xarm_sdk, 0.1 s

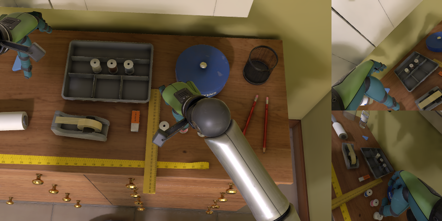R 506 21 176, 0 0 -100, 46 89 0, 22, tips 16 21 106, 17 73 107, 6 43 73, -10 40 65, -21 39 59. L 419 329 309, 0 0 -100, -94 -34 0, 96, tips 15 12 123, 21 -106 124, 4 -106 125, -13 -107 122, -28 -104 102. Camera 215 -137 1035, 31 19 -93, 55 -84 1
right.set_servo_cartesian([506.1, 20.5, 176.4, 180.0, 0.3, 152.5])
right.set_gripper_position(197)
right.move_thumb(16.3, 21.2, 106.3)
right.move_index(16.7, 73.4, 106.9)
right.move_middle(6.2, 43.4, 72.7)
right.move_ring(-9.7, 40.3, 64.8)
right.move_little(-21.4, 39.1, 58.8)
left.set_servo_cartesian([419.2, 329.1, 308.7, -180.0, 0.0, -69.9])
left.set_gripper_position(850)
left.move_thumb(15.0, 11.9, 123.1)
left.move_index(21.1, -105.6, 124.2)
left.move_middle(4.0, -106.2, 125.3)
left.move_ring(-12.6, -106.9, 121.5)
left.move_little(-28.1, -104.4, 102.2)

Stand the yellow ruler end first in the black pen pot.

right.set_servo_cartesian([495.2, 24.2, 158.4, 180.4, 0.0, 161.0])
right.set_gripper_position(241)
right.move_thumb(15.9, 17.4, 106.8)
right.move_index(15.7, 76.0, 108.2)
right.move_middle(6.2, 43.4, 74.6)
right.move_ring(-9.7, 39.9, 66.1)
right.move_little(-21.3, 39.1, 59.6)
left.set_servo_cartesian([419.2, 329.2, 308.6, -180.0, 0.0, -69.9])
